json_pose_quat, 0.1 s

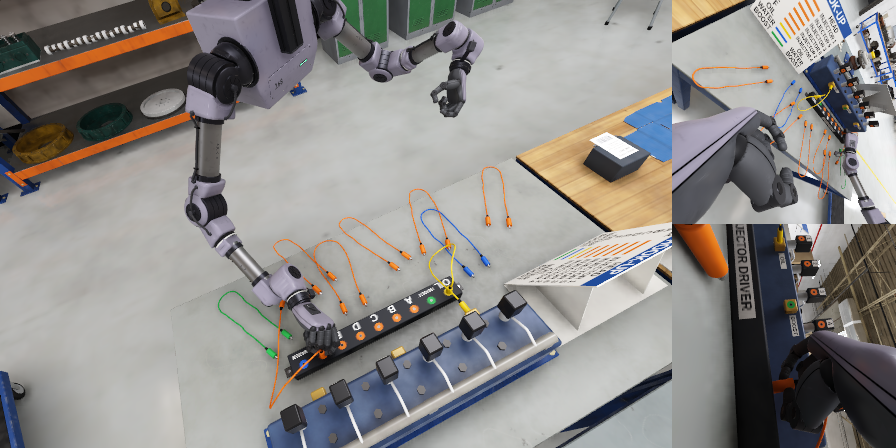R 481 -566 49, 44 -74 -51, 86 20 47, 0, tips 8 37 107, 22 56 110, 5 45 63, -12 43 56, -28 40 51. L 454 201 273, -48 -86 -18, -68 23 70, 12, tips 15 -27 108, 23 -66 109, 5 -43 74, -11 -40 66, -27 -37 59. Base. Camera 726 -683 893, -41 46 -79, 84 52 -13
{"right": {"position": [0.481, -0.566, 0.049], "rotation": [0.482, 0.624, 0.604, -0.112], "gripper": 0.000, "thumb": [0.008, 0.037, 0.107], "index": [0.022, 0.056, 0.110], "middle": [0.005, 0.045, 0.063], "ring": [-0.012, 0.043, 0.056], "little": [-0.028, 0.040, 0.051]}, "left": {"position": [0.454, 0.201, 0.273], "rotation": [0.633, 0.615, -0.463, 0.084], "gripper": 0.012, "thumb": [0.015, -0.027, 0.108], "index": [0.023, -0.066, 0.109], "middle": [0.005, -0.043, 0.074], "ring": [-0.011, -0.040, 0.066], "little": [-0.027, -0.037, 0.059]}, "base": [0.000, 0.000, 0.000]}

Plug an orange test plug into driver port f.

{"right": {"position": [0.482, -0.566, 0.052], "rotation": [0.469, 0.612, 0.620, -0.144], "thumb": [0.012, 0.032, 0.108], "index": [0.023, 0.061, 0.109], "middle": [0.005, 0.042, 0.072], "ring": [-0.012, 0.042, 0.063], "little": [-0.028, 0.039, 0.057]}, "left": {"thumb": [0.016, -0.028, 0.108], "index": [0.022, -0.066, 0.109], "middle": [0.005, -0.043, 0.073], "ring": [-0.011, -0.040, 0.065], "little": [-0.027, -0.037, 0.060]}}
